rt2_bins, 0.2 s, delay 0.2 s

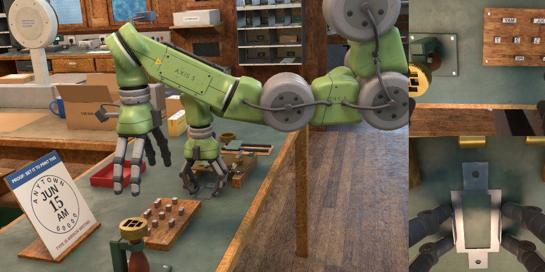R 475 -27 15, 0 0 -100, -100 -1 0, 48, tips 19 -32 146, 18 32 146, -18 32 146, -18 -32 146. L 483 285 185, 0 0 -100, 0 -100 0, 126, tips 18 74 147, 18 -74 147, -18 -74 147, -18 74 147. Base. Camera 54 1066 535, 34 -89 -30, -94 -33 -7

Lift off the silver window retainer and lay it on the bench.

0 128 128 137 128 128 128 143 128 128 128 128 130 128 128 129 128 128 126 128 128 128 128 128 128 128 0 128 128 128 128 128 128 128 128 128 128 128 128 128 128 128
